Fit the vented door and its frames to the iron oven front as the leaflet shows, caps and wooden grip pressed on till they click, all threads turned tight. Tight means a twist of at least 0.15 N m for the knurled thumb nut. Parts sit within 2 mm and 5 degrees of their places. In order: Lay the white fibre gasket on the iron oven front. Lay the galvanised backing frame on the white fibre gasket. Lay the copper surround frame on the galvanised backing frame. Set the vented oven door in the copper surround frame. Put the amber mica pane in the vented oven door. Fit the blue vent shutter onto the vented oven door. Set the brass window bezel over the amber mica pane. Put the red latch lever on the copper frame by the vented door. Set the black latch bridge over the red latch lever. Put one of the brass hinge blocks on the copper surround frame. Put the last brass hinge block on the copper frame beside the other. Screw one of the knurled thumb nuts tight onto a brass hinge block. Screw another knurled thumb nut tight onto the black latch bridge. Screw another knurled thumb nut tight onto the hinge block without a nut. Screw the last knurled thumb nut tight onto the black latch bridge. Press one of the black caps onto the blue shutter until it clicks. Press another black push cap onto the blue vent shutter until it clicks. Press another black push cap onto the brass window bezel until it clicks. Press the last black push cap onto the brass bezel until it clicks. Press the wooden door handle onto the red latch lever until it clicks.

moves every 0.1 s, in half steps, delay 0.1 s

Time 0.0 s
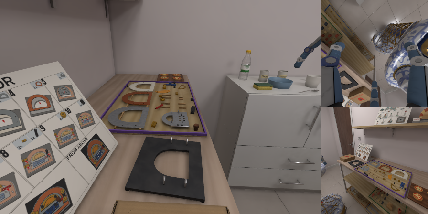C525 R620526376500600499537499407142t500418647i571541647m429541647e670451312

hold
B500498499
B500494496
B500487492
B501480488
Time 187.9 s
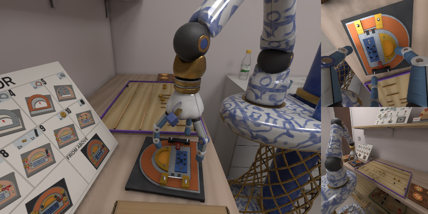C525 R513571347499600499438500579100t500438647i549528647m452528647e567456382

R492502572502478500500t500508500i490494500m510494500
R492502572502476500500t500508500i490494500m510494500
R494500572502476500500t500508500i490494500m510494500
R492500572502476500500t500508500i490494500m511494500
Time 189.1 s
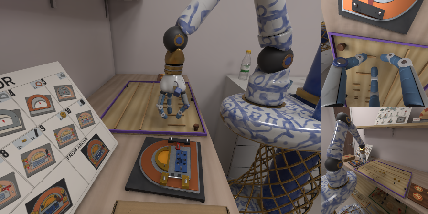C525 R507572391499600500408499538031t500474646i520511647m480511646e565451403

R492502572500478500500t500501500i498499500m501500500
R492502572502476500500t500511497i490494495m509495495
R494502570502476500500t500496504i512507506m488507506
R494500572502476498500
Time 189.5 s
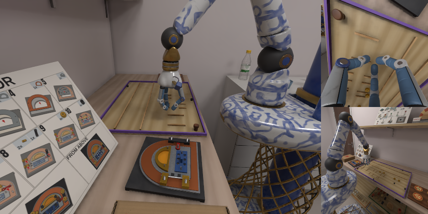C525 R505572406499600499403499522010t500482644i510505642m490506642e564451410

R492500572502478498500
R490500574502478500500i505503501
R492500572500476500500
R494500572500476500500m499501500
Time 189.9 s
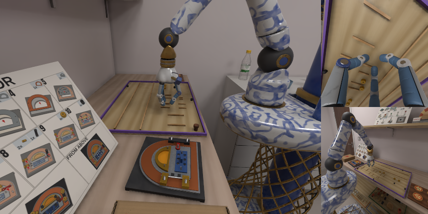C525 R504572421500600499400500506029t500477647i520511647m481511647e563451417

R492502572502476500500
R492502572502476500500
R492500572502478500500
R492500572502478500500
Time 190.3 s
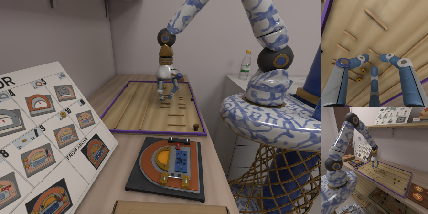C525 R502573436500600499401500489030t500477647i520512646m480512647e561453424

R492502572502476500500
R492506570500476500500
R492510570500478500500
R494520557500482500500
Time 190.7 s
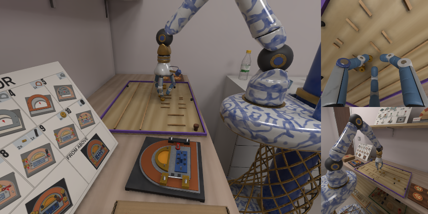C525 R500574451500600499404500472030t500477647i520512646m480512647e559456432

R495530535
R498528514502496502500
hold
hold
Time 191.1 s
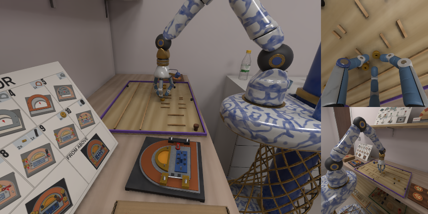C525 R500579456500600499406499467030t500477647i520512646m480512647e556459435

R500498500500500500500
hold
hold
R502482498500494500500
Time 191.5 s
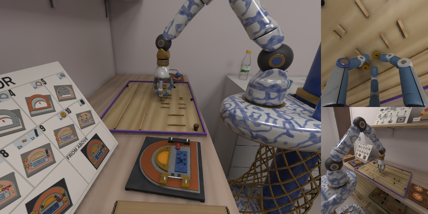C525 R500579456500600499406499467030t500477647i520512646m480512647e556459435

R502466498500482500500
R501468496500460500500
R501480496500438498500
R501492494500420498500
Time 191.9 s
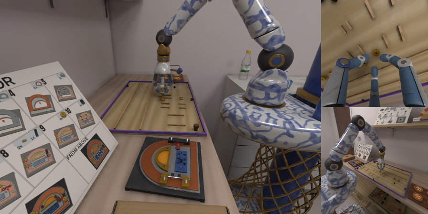C525 R500573455500600499418499443030t500477647i520512646m480512647e560456436

R503500493500414498500e512502527
R503508493500420498500
R501516496500432500500
R499526496500458500500
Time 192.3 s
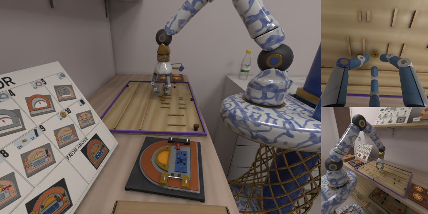C525 R500575453500600498461498408030t500477647i520512646m480512647e561457440

R502530498500480500500
R500522498
hold
hold
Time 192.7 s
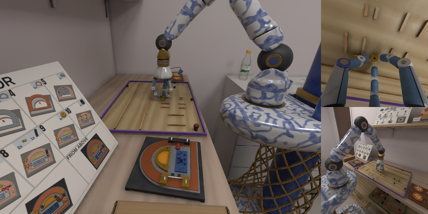C525 R500579453501600498469498405030t500477647i520512646m480512647e559459442

hold
R500480500500494500500
R502464500500484500500
R502466500500462500500
R502480502500438500500
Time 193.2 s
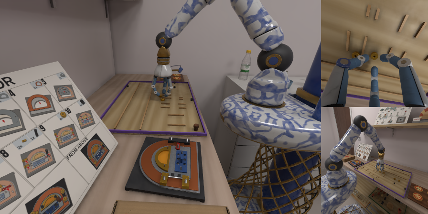C525 R501574453500600498477498403030t500477647i520512646m480512647e562457442

R500492502500420500500
R500498502500414500500
R500508500500420500500
R500516500500434500500
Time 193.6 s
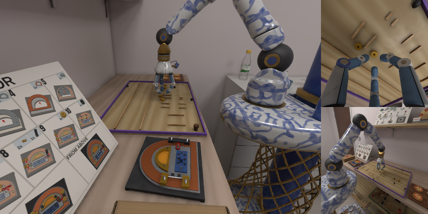C525 R501573453500600498533498405030t500477647i520512646m480512647e564458446

R502526500500458500500
R500530500500480500500
R500522500
hold
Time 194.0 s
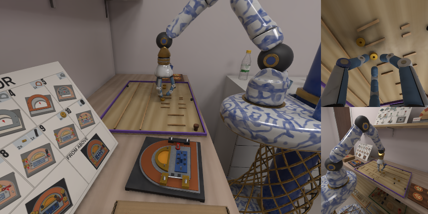C525 R501578453500600498556498417030t500477647i520512646m480512647e562461449

R502500500500500500500
hold
hold
R498514502
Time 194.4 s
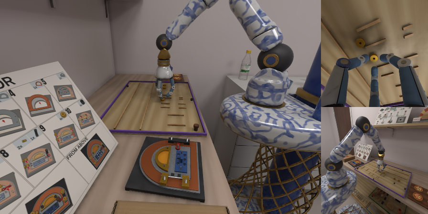C525 R501579453500600498556498418030t500477647i520512646m480512647e562461449

R498526502
R498528500
R498518500
R500510500
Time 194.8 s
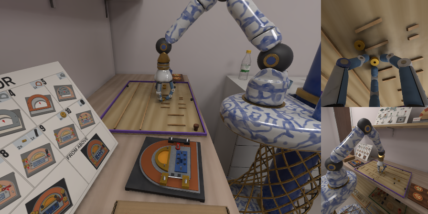C525 R501584453501600498556498417030t500477647i520512646m480512647e560463450

hold
hold
Rt500503500i498499500m502498500
Rt500505500i496498500m504497500
Rt500505500
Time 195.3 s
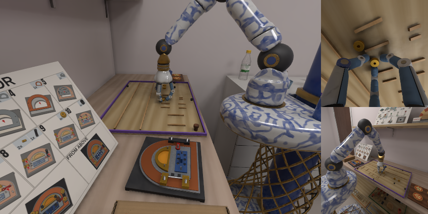C525 R501584453500600498556498417026t500479647i519511646m482510647e559463450

Rt500505500i496498500m505498500
Rt500505500i496498500m505498500
Ri496498500m504498500
Rt500502499i498498499m503498499
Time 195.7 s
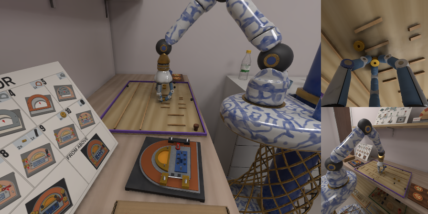C525 R501584453500600498556498417018t500484647i515509647m485509647e559463450

Rt500505497i494496496m507495496
Rt500506496i492495495m509495495
Ri493496496m508495495
R500498500t500506497i493497497
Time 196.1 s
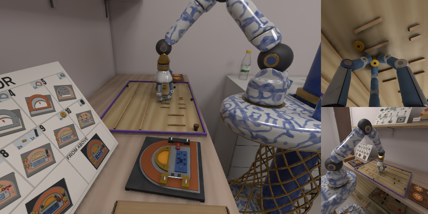C525 R501584454500600498556498417016t500484646i515508646m486508646e559463450

R500490500
R500480500
R500476500
R500476500
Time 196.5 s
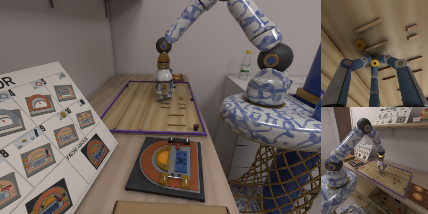C525 R501581454500600498556498417016t500484646i515508646m486508646e561462450

hold
R500494500
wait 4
R502500498
hold
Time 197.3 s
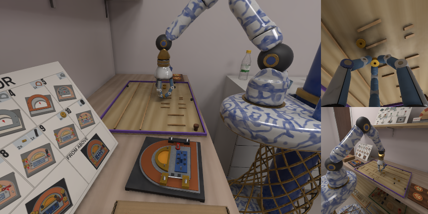C525 R501579453500600498556498417016t500484646i515508646m486508646e562461449

hold
hold
R499482496
R500464486500494500500
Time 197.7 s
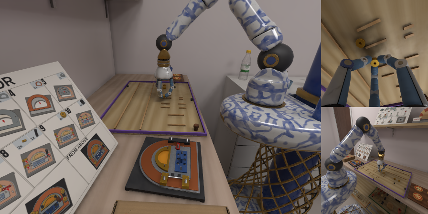C525 R501578453500600498556498417016t500484646i515508646m486508646e562460449

R501462453500482500500
R499476421500470500500
R499488391500460500500
R498496375500454500500
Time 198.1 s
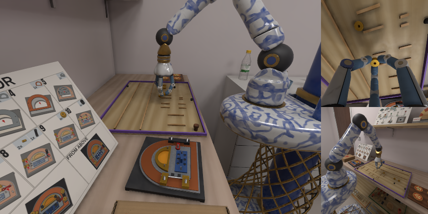C525 R501572438500600498571498430016t500484646i515508646m486508646e564456443

R498498371500452500500
R498500369500450500500
R498500369500450500500
R499500367500450500500t500505498i492496496m507497497
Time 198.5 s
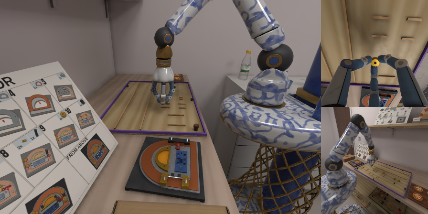C525 R501572411501600499591499459016t500485646i515509646m486506645e560456434

R500498371500452502500
R500498369498450502500
R498498369498450500500i492494495m507499497
R498500369500450500500
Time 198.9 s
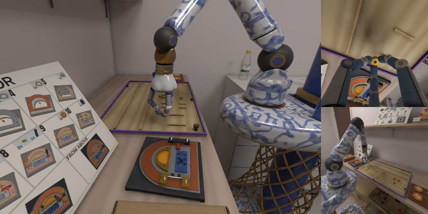C525 R501572384501600499600499494016t500485646i515509646m486506645e553459425

R497500367500452502500
R498498369500452502500
R500496371500452500500i492495496m506499498
R500498369500452500500
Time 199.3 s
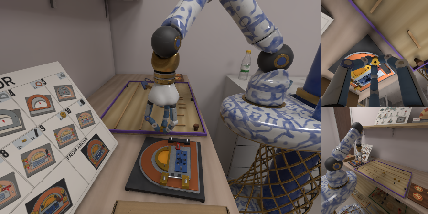C525 R501572357501600500596499529016t500485646i516509646m487507645e544466413

R500498371498452502500
R498498373498452502500
R498500389500458502500m507500498
R499504409500466500500
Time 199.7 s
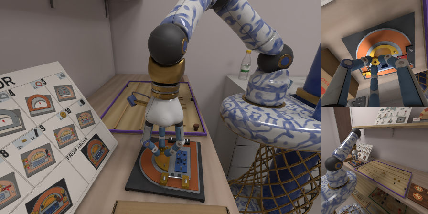C525 R501572331501600500581499559016t500485646i516509646m487507646e538476398

R500512439498478500500
R499516466498488502500t500503499i492495496m505500498
R500512486t500502499i494496497m504501499
hold
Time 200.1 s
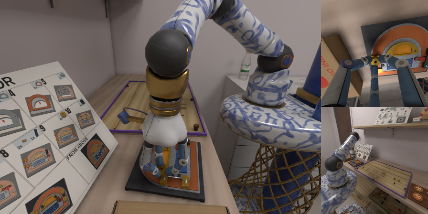C525 R501575322500600500574500568016t500485646i516509646m487508646e536482391

R500500502i492495497
Ri491495496
hold
hold
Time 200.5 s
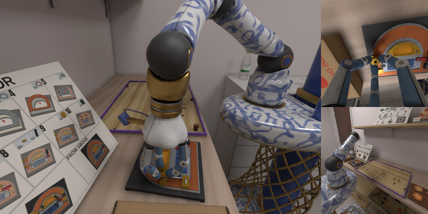C525 R501575323500600500574500567017t500485646i516509646m487508646e536482391

R508500499
R514500498
R512500496
R506498499
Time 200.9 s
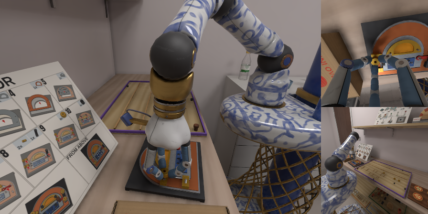C525 R503575322500600500574500567017t500485646i516509646m487508646e537481391

R502498500500498498500
hold
R498500500500500500500
hold
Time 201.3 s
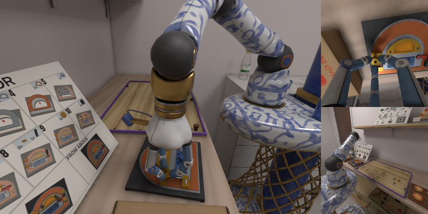C525 R503575322500600500573500568017t500485646i516509646m487508646e536481391

R500504500
R500508498
R500510498502500502500
R500508500
R500510502500500500500i493496496m504499498
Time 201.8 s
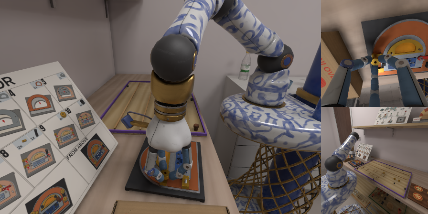C525 R503576322499600501573500568016t500485646i516509646m487509646e536482390

R500512500i492496496m505498498
R500512500t501504498i492495496m506498497
Ri492495497m507497497
hold
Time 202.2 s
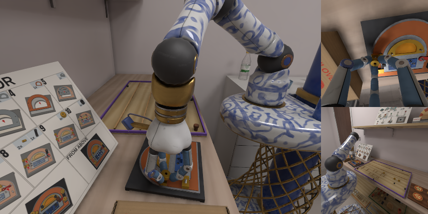C525 R503577322500600500573500568016t500485646i514509645m486509646e536482390

hold
R498500502
R496492503
R494488503
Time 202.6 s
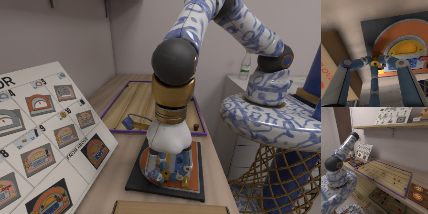C525 R503577322500600500573500568016t500485646i515509645m486508646e536482390

R494486503
R496490503
hold
Ri491495496
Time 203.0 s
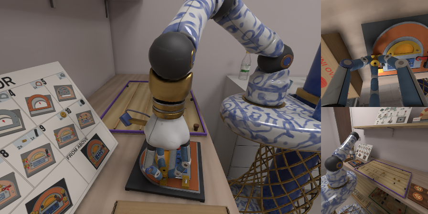C525 R502575322500600500573500568016t500485646i515509646m486508646e536481391

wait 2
R502502500
R504504499
R504506499
R502506500
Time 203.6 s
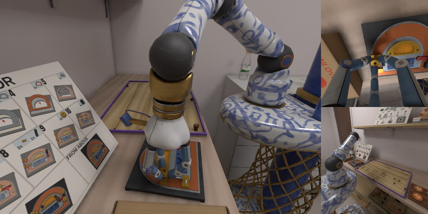C525 R502576322500600500573500568016t500485646i515509646m486508646e536481391

R500508500
R500506500
R500506500
R500508500
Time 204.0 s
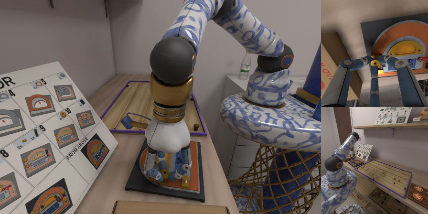C525 R503577322500600500573500568016t500485646i515509646m486508646e536482390

hold
R500502500
hold
hold
R500500500500524500500t501507498i487493493m511496495
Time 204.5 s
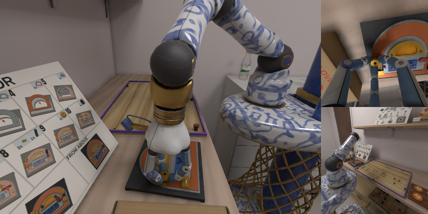C525 R503578322500600500573500568016t500485646i515509646m486508646e536482390

R500500500498554500500t501508497i485492492m513495494
R500498500496586501500t501509497
R500498502496608501500t501509496
R500498502496622501500t501509496
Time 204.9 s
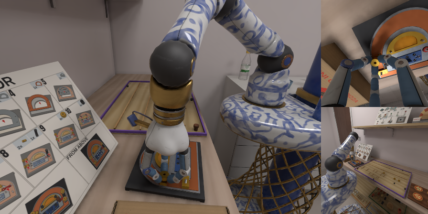C525 R502578322500600500596500529015t500485646i515508646m488508646e538480388

R502498502498624500500t501509495m511495494
R502498502498626500500
R502498502496624501500
R502498502496624501500
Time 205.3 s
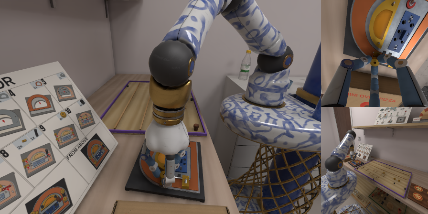C525 R502578322500600500583500444015t500484646i515508646m487508646e543476383

R504498501496622501500
R504498501498624500500
R504498501498626500500
R504498499496624501500
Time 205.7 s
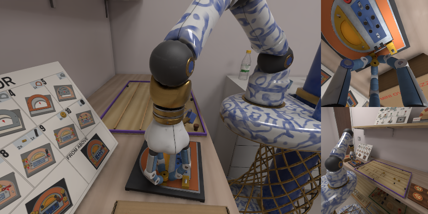C525 R502579323500600500509500400016t500485646i514508646m486508646e547474379

R504498499496624501500
R504498499496624501500
R504498499498626500500
R504498499498626500500
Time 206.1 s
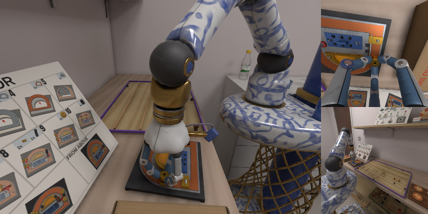C525 R502579323499600500428500430015t500485646i514508646m486508646e552473374

R502498500496624501500
R502496500496622501500
R502498500496624501500
R502498500498624500500
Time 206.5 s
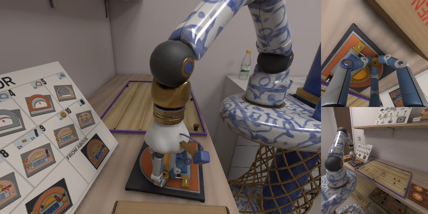C525 R502579323500600500401500512016t500485646i514509646m487508646e556473369

R502498500498624500500t501508497m512494494
R502498500498626500500
R502496502498624500500
R502498502498624500500
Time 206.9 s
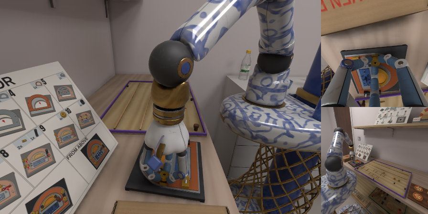C525 R502579323500600500447500585015t500485646i515508646m487508646e561474363

R502498502498622500500t501509496m510494495
R502498502498624500500
R502498502498622500500t501507497i488495494m507496496
R505498503500600500500t500503499i496498498m503499499
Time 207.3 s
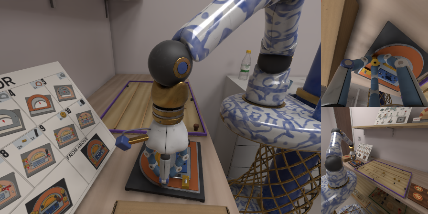C525 R502578322500600500532500595015t500484647i516508646m488507646e565475359

R505498503500572500500t500499500i500501500m500501500
R503498504500540500500i501501500m499501500
R503500504t500499499i501502500m498502500
R500502502502502500500t500499499i502502500m497502500
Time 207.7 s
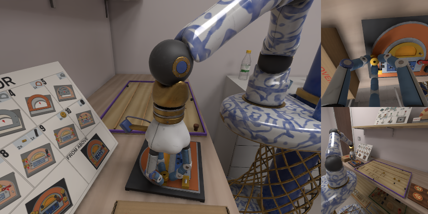C525 R502578322500600500570501572019t500481648i517508647m487508646e567476357

R500500502t500499499i502502500m497502500
hold
Rt500500499i500500499
Ri499500500
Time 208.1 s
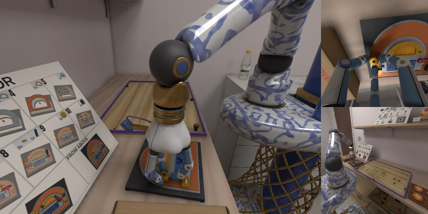C525 R502578323500600500570500571025t500479647i519510646m484510646e567476357

R500500500500486500500t500501499
R500500500500462500500
R500500500500432500500
R500498500502402500500t500501500
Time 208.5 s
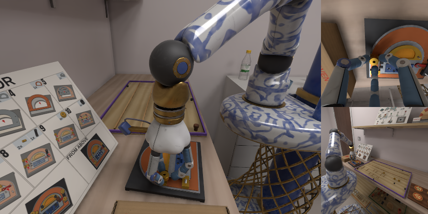C525 R502578323500600500549500587024t500480646i518510646m484510646e566476358

R500498502502382500500t500499500m499500500
R500498500502376500500t500499501i500501500m498500501
R500500500502374500500
R498498500502376500500
